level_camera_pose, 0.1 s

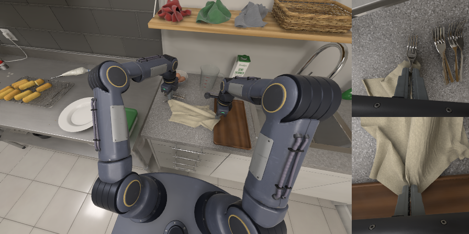R 238 591 435, 0 100 0, 19 0 98, 2. L -34 563 565, 0 100 0, 52 0 85, 5. Base. Head 11 54. Camera 635, 0 81 59, 100 0 0
R560648359500600500519500598002 L492641391500600500552500585005 B500500500 E500500

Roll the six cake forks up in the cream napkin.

R560648359500600500519500598000 L491642391500600500552500585004
